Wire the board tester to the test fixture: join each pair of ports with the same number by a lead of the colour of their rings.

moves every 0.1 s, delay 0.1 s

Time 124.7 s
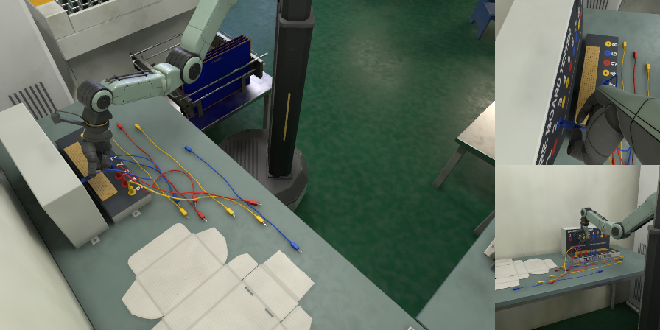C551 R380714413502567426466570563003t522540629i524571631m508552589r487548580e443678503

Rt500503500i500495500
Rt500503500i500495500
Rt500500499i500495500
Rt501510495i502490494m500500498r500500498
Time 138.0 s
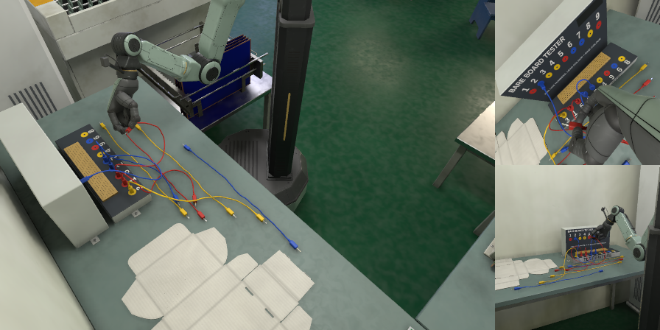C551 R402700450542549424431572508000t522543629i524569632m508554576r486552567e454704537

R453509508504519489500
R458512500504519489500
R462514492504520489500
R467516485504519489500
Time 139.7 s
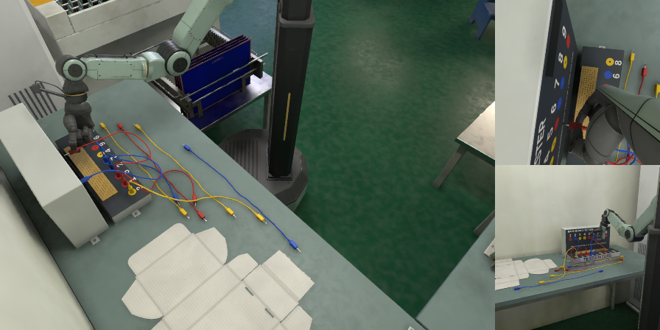C551 R359713438510549414477586546000t522543629i524569632m508554576r486552567e431684523

R497497496501499499500
R496498497501499499500
R498500498
R497500498
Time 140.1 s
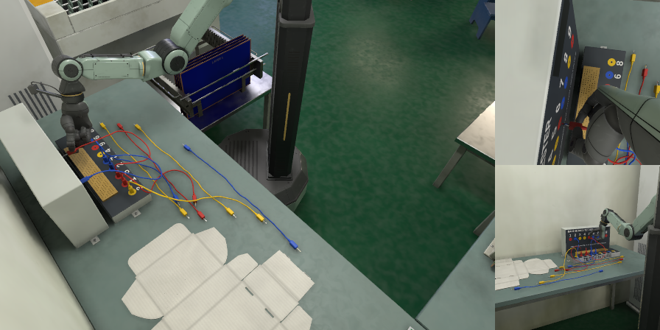C551 R358713437512550414478586547000t522543629i524569632m508554576r486552567e429682522

R497500497
R497500497
R497500497
hold
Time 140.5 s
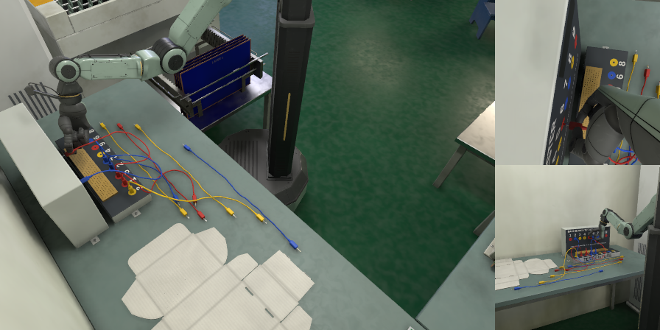C551 R356713436512550414478586547000t522543629i524569632m508554576r486552567e428680521

hold
R496499497
R494499494
R494499495
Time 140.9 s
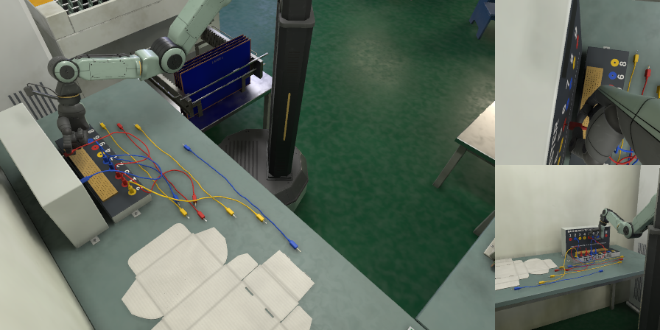C551 R355713435512550414478586547000t522543629i524569632m508554576r486552567e427679520

hold
hold
hold
Rt503516492i503483490
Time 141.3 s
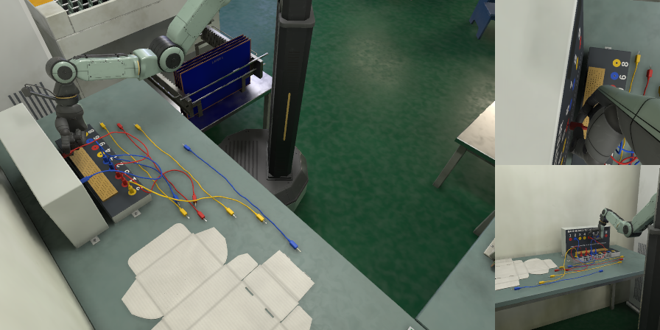C551 R354713435512550414478586547000t520543628i524569632m508554576r486552567e426678520

Rt501500500i500499500
Rt500499500i498501500
Rt500498500
Ri499501500
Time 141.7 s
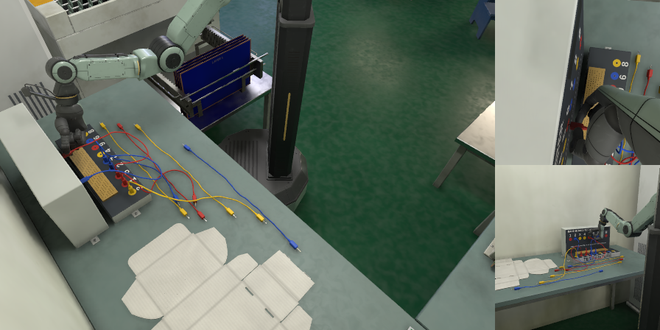C551 R354712434512550414478586547002t520542629i524571633m508554576r486552567e426678520

Rt500499500
Rt500495500i499505499m500500501r500500501
Rt501493500i499506498m500499506r500498505
Rt502496500i500504498m500499507r500497508
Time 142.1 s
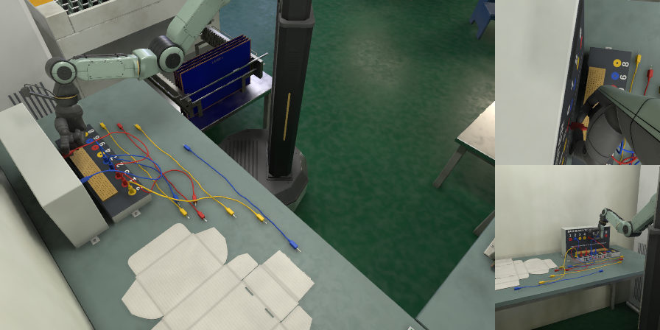C551 R354713434512550414478586547007t520538629i524574632m508554576r486551568e426677520

Rt502500500i500501499m500500507r500497508
Rt501502500i500499500m500500507r500499506
Rm500499506r500500504
R501500500m500500503
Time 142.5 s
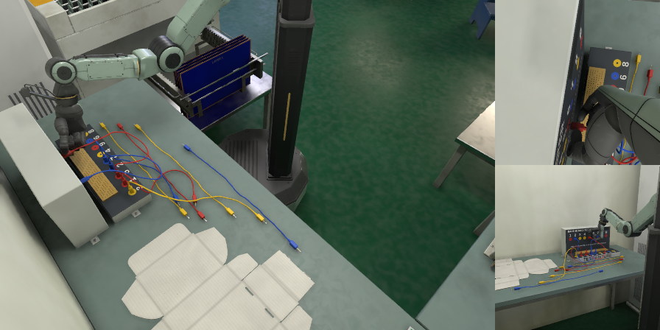C551 R354713434512550414478586547009t522537629i523576631m508553586r487548578e426677520

Rm500500502
R503500502r500500501
R506501504
R508501505
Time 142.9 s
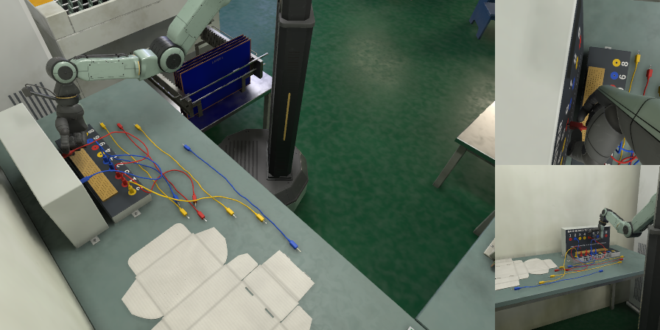C551 R355713435512550414478586547008t522538629i523576631m508553589r486548579e426678520

R508500505
R506500504
hold
R501500500
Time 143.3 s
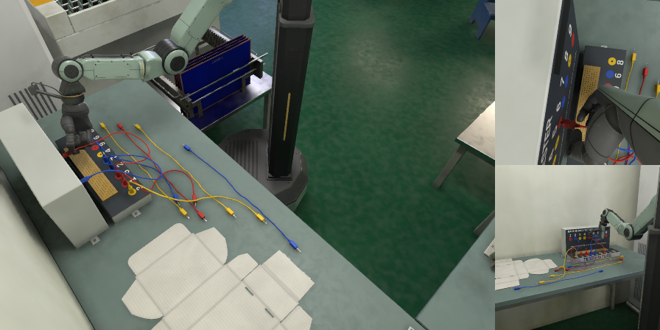C551 R358713437512550414478586547008t522538629i523576631m508553589r486548580e429681521

hold
hold
Rt500502500i500496500
Rt500504500i501495500
Ri501495500
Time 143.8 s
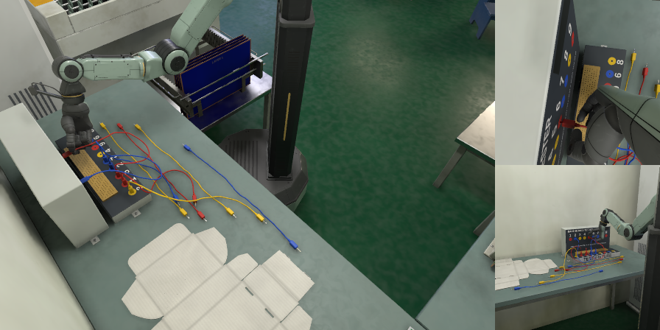C551 R358713437512550414478586547006t522539629i524574631m508553589r486548580e429682522

Rt500503500i501495500
Rt500502500i500495500
Rt500503500i500495500
Rt500503500i500495500
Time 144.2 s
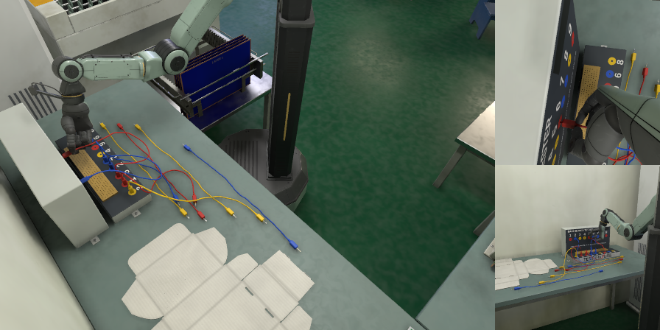C551 R358713437512550414478586547000t522542629i524568631m508553589r486548580e429682522

Rt501504498i501495497
Rt502517491i503483490m500500497r500500497
Rt504527483i506474481m500500496r500500496
R498499498t505530479i507471477
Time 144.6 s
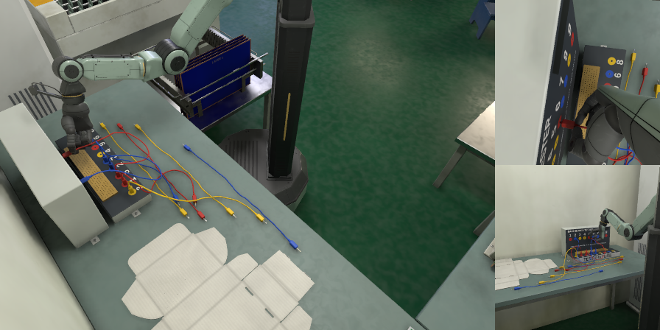C551 R358713437512550414478586547000t522543629i526567632m508553587r486548578e429682522

R495499495t505531479m500500496r500500497
R493499493m500500496r500500497
R491499491i507470476m500500496r500500497
R488499489m500500496r500501497
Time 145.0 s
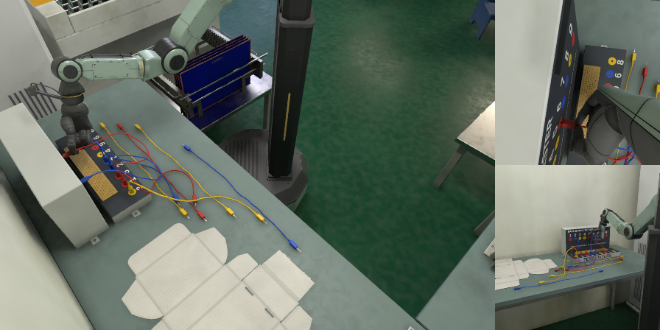C551 R358713436512550414479586547000t520544629i524568632m508553582r487548574e428681521

R488500488m500500496r500501497
R489500489
R490500490m500501497r500501497
R493499493
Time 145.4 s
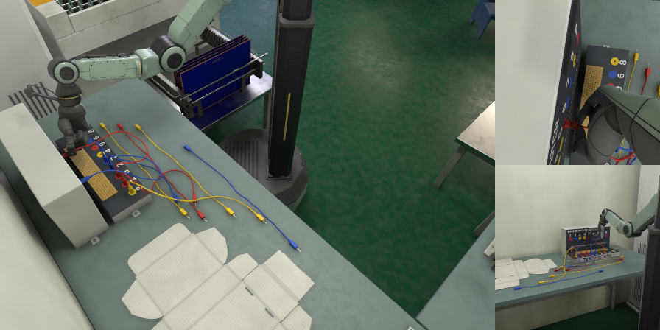C551 R356713435513550414479586547000t516545629i525567631m508553578r486550570e427678520

R497498497
R501498500i507470479r500502499
R503498502
R504498503
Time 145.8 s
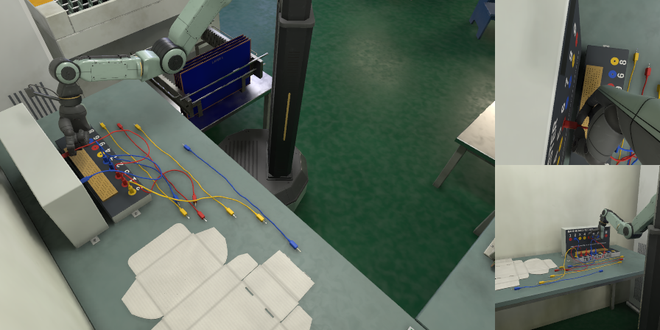C551 R357714435512550414479586547000t518545630i525566630m508554576r486551568e428680520

Rt508529479
hold
R498496503
hold
hold
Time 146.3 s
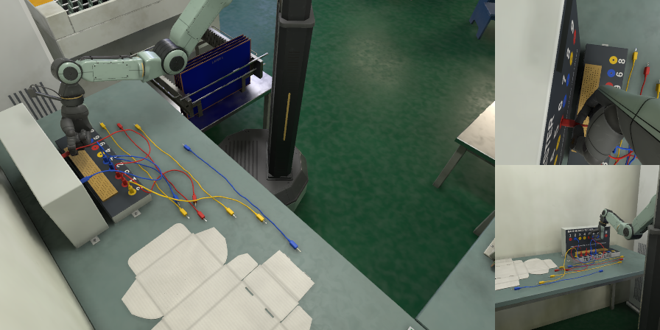C551 R358714435512550414478586547000t521547628i525562629m508554576r486552568e429681521

R497496502t505525483i505477484m500500501r500499501
Rt503511493i502491493m500500502r500498505
R496496501t502494499i499509500m500500507r500499507
R497497500t502487502i498515501m500499508r500498509
R496497500t501485502i497516501m500500507r500498508
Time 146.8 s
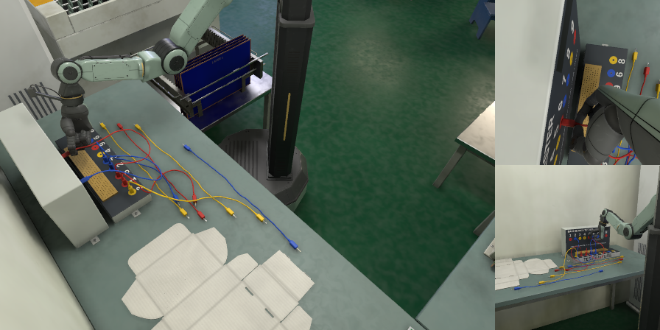C551 R358714435513550414478586547000t521546628i526566629m508554579r487550572e429680521

Rt500490501m500500506
R500499503t500497499i500502500m500499505
R502496507t500501499
R503491510500499501500i500498500
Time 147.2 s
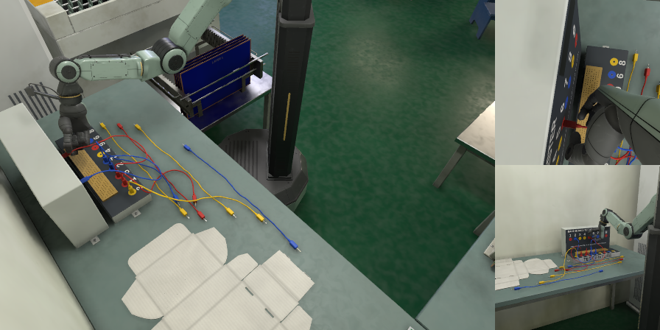C551 R357713436512550414478586547016t522532629i523581630m508553588r487548580e428680521

R505487511500498501500
R512483509500496503500
R521480506500492505500
R533479499501488508500
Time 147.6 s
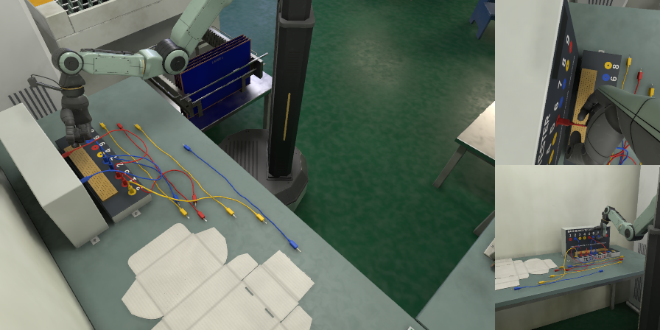C551 R360707440513550415474585546013t522534629i523579630m508552589r487548580e430683523

R542478492501486510500
R550480488501484511500
R554482485501482511500
R556485484501481512500
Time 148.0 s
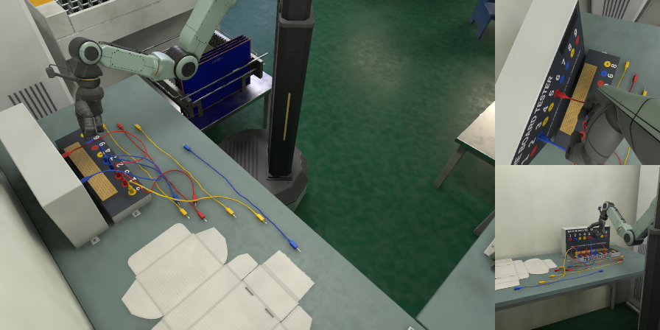C551 R377698438522554419454579540013t522534629i523579630m508552589r487548580e438689522

R556490483501481512500
R557495483502482512500
R557499484501482512500
R556506484501482511500
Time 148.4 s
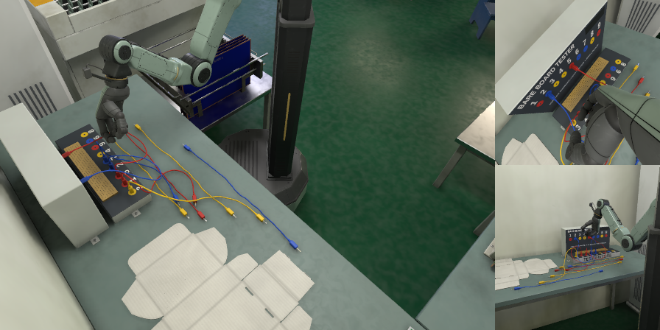C551 R402694431532562428431567526013t522534629i523579630m508552589r487548580e451694519

R554512485501482511500
R552518485501482512500
R550524486501482512500
R548530486501482511500
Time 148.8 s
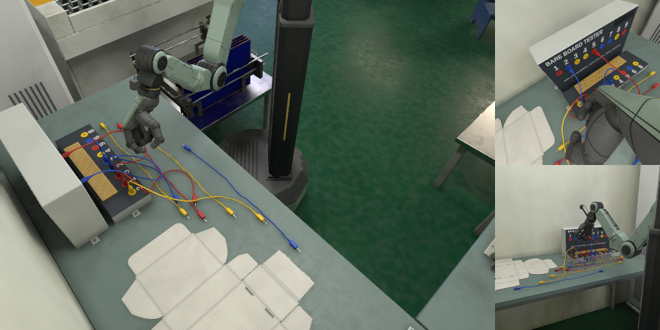C551 R427699425538570439415552506013t522534629i523579630m508552589r487548580e464700520

R547533487501482511500
R547535487501483512500
R547534487500483512500
R547533487501482512500
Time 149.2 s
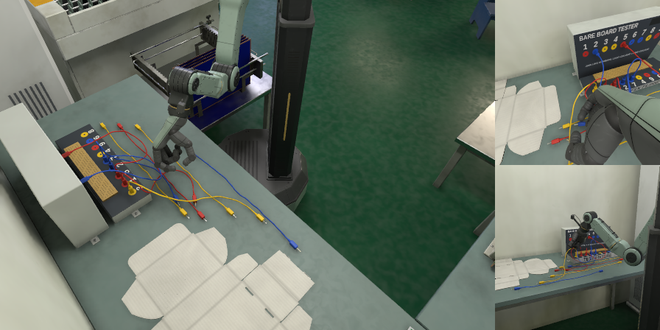C551 R448714419540578452408536483013t522534629i523579630m508552589r487548580e476705525

R548530486501482512500
R548525486501483511500
R549520486500483511500
R550515486500482512500
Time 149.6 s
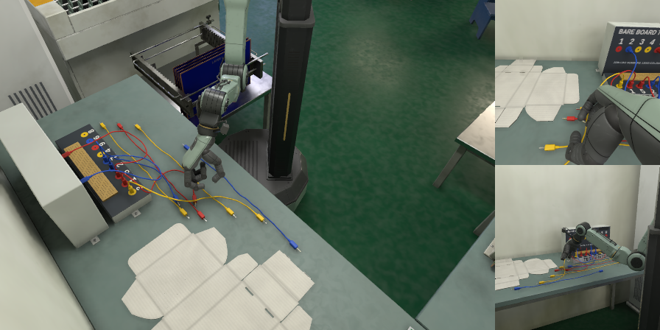C551 R469727414536586464411520459013t522534629i523579630m508552589r487548580e485708529

R549512486501483512500
R545511487501485510500
R539513489501486508500
R530513491500489507500
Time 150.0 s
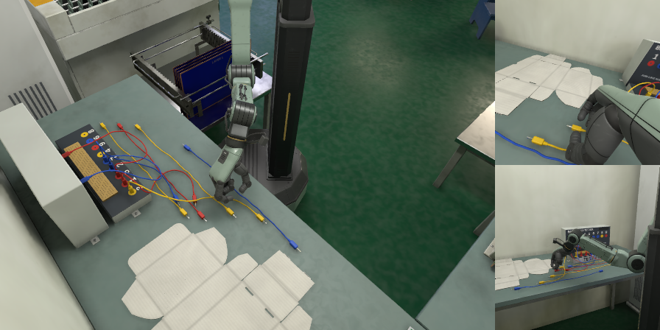C551 R490734408528592474422506437013t522534629i523579630m508552589r487548580e491707527

R520511494500493505500
R511509497500497502500
R504508499
hold
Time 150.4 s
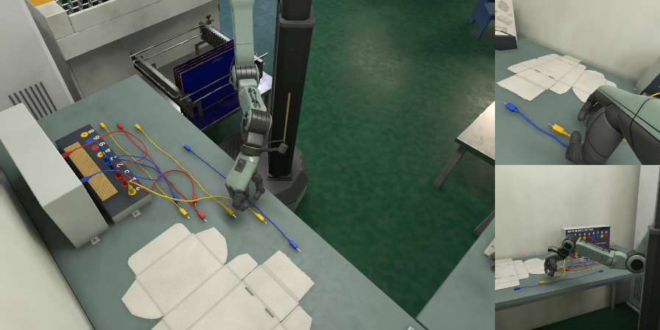C551 R499739405523595478430500429013t522534629i523579630m508552589r487548580e495706526

hold
hold
R500500500500499500500
hold
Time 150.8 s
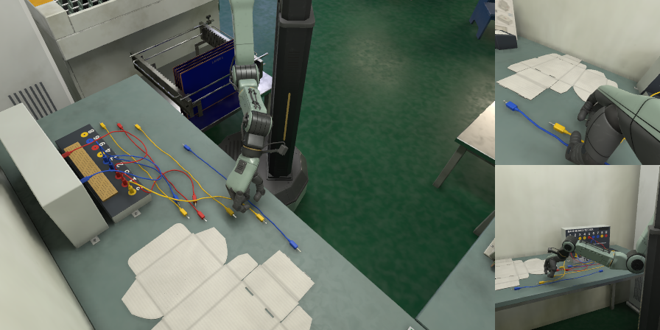C551 R499740405523595477430500429013t522534629i523579630m508552589r487548580e495707526

hold
R502503498497501498500i500499500
R505506496495501495500
R508511493493502492500t500505498i501494498m500500498r500500498
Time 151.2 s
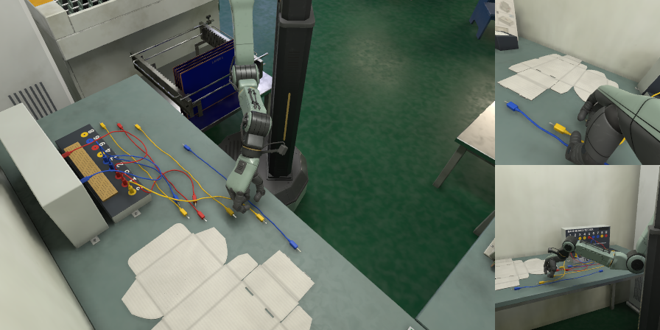C551 R500740405524594476430500428013t522534629i523579630m508552589r487548580e494707527

R509514490491502491500t500501500i500499500m500501500r500500499
R509515491492502493500t500502499i500498499
R507514493496501496500t501508497i501493497m500500498r500500498
R505510496t500499500i500500501m500500501r500500501
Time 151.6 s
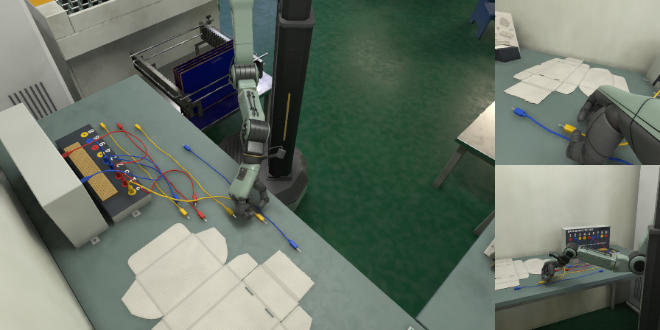C551 R504746400534587465428500430009t522536628i524576630m508553589r487548579e494708529

R503506497499500500500t500503499i500497499m500500499r500500499
R500503497t499496502i499504502m500500502r500500502
R497501497r500500501
R496502497
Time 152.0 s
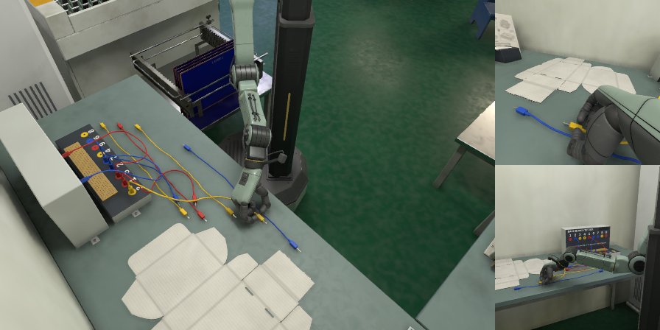C551 R505749399535587464428500430005t522539627i524573629m508553588r487548579e494708529

R496503496
R497502497
hold
hold
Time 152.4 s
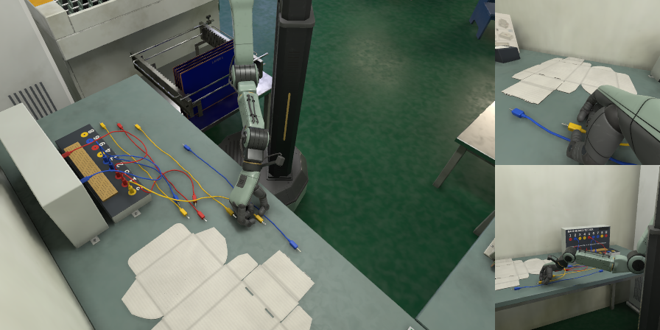C551 R504750397535587464428500430009t522536629i524576630m508553590r487548580e494707527

hold
hold
hold
Rt500503500i500497500
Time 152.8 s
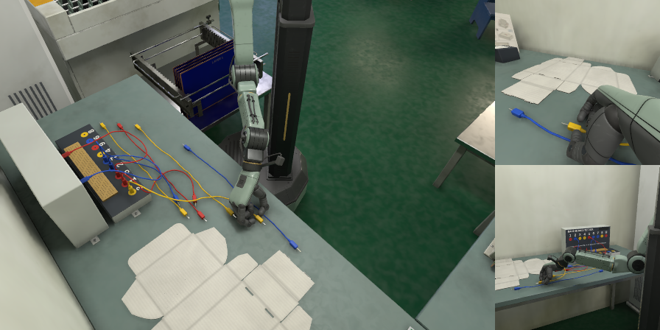C551 R504750397535587464428500430009t522536629i524576630m508553590r487548580e494707527

Rt500505500i500495500
hold
Ri500495500
Rt500502500i500495500
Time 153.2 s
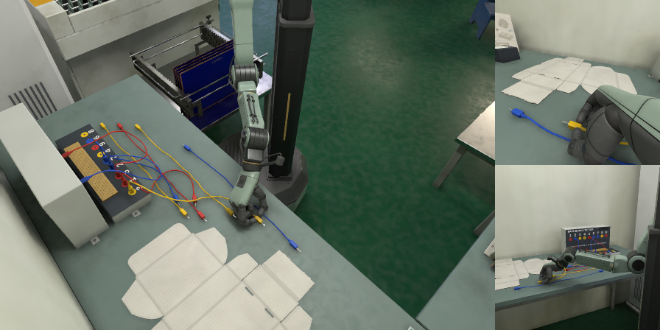C551 R504750397535587464428500430002t522541629i524571630m508553590r487548580e494707527

Rt501502498i501496498m500500499
Rt502514492i503487491m500500497r500500497
Rt504524485i505478484m500499496r500500496
Rt504526484i505476483m500500496
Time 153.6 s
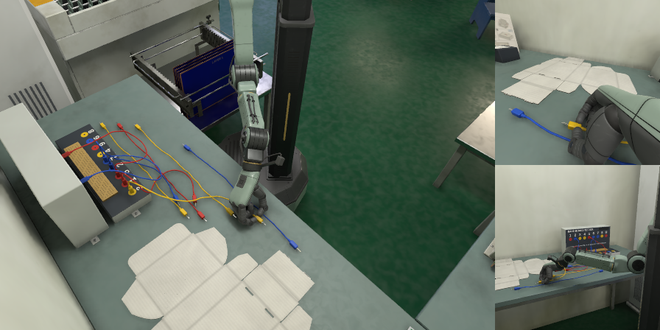C551 R504750397535587464428500430000t522542628i525569630m508553588r487548578e494707527

Rt504528483i505474482m500500496r500500497
Rm500500496r500500497
Rt505528482i506473481m500500496r500500497
Ri506473480m500500496r500501497
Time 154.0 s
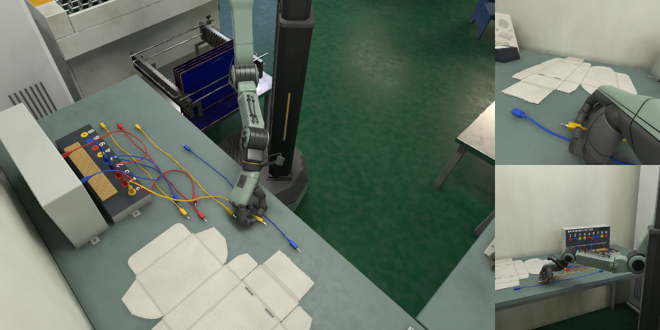C551 R504750397535587464428500430000t522542628i525569631m508552582r487548574e494707527

R500499500m500500496r500501497
R499497501
R496491502500501499500m500501497r500501497
R492486503500502499500
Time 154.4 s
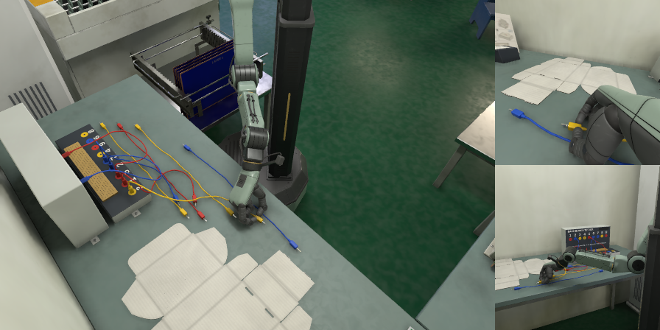C551 R503749398535587464428500430000t521542628i524569631m508552578r487549570e494707527

R486479506500505499500
R479474509500508497500m500501499r500502499
R470470513500512496500
R463467516500515495500
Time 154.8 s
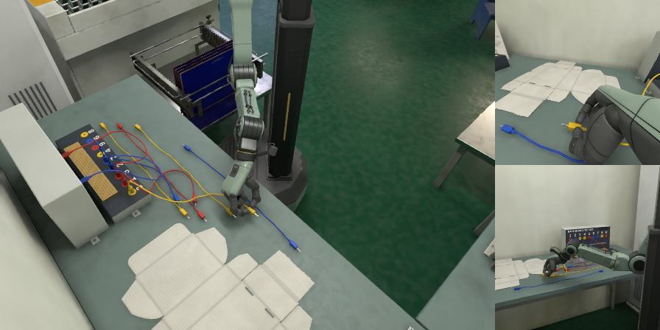C551 R496739400534585460422503438000t521542628i524569631m508554576r486551568e493708529

R458466518500517494500
R455466519501519493500
R454468519501519493500
R454469519501519494500
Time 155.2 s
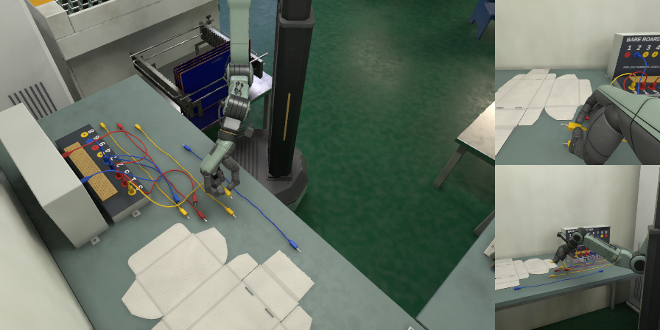C551 R477724408531582452409511460000t521542628i524569631m508554575r486552568e489709531

R453469519501519494500
R452469519501519494500
R452471520501519494500
R452473520501519494500
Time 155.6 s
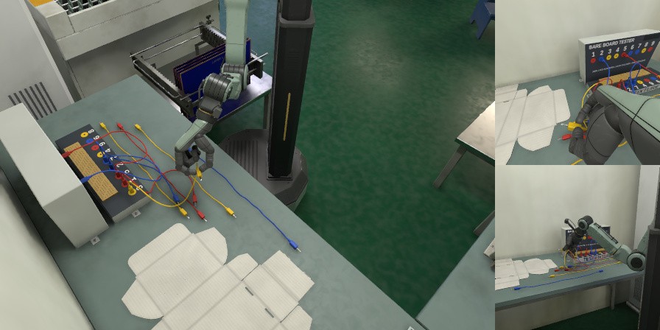C551 R456711417524579444403520487000t521542628i524569631m508554575r486552568e485708529

R451476520500519494500
R450480520500519494500
R448486521501519493500
R446493522501519493500
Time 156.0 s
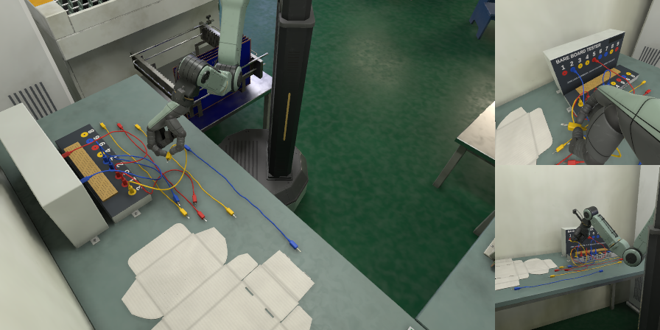C551 R435701425515577438406530515000t521542628i524569631m508554575r486552568e477705524

R446499522501520494500
R446503522501520494500
R447505519501519494500
R449508515500519494500
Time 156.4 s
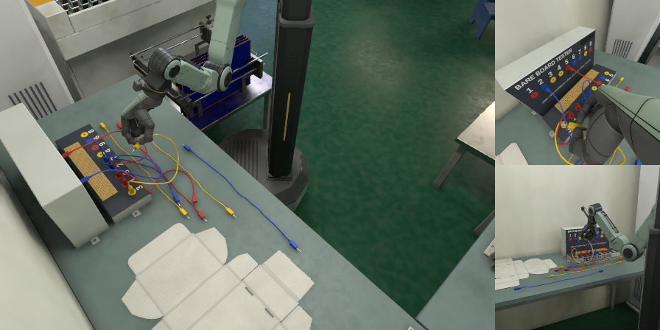C551 R410701435505577436418539541000t521542628i524569631m508554575r486552568e468702521

R453511507500519494500
R457513498501519494500
R463514489501518495500
R468515481501517495500
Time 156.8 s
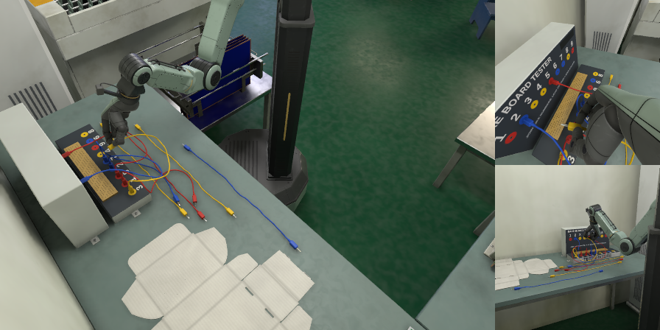C551 R390706437494577437437546562000t521542628i524569631m508554575r486552568e458696517

R472514477500514496500
R475511477500510497500
R480508481500507498500t506530481i507471479
R485504485
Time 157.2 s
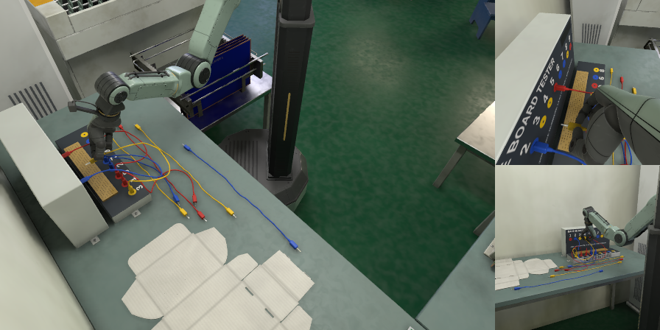C551 R377712428488578439453550573000t521542628i524569631m508554575r486552568e449686508

R490503490
R494501494t506530480i507470478
R497500496
hold
